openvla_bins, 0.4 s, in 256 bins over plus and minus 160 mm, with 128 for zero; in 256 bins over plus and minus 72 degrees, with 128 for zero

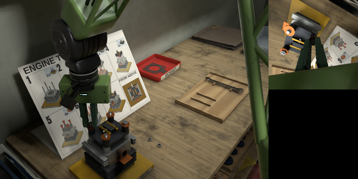R -111 94 677, 1 85 53, -100 -2 5, 12. Base. Camera 614, -1 -84 -54

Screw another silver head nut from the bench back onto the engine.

128 128 128 129 169 154 0 128 128 128
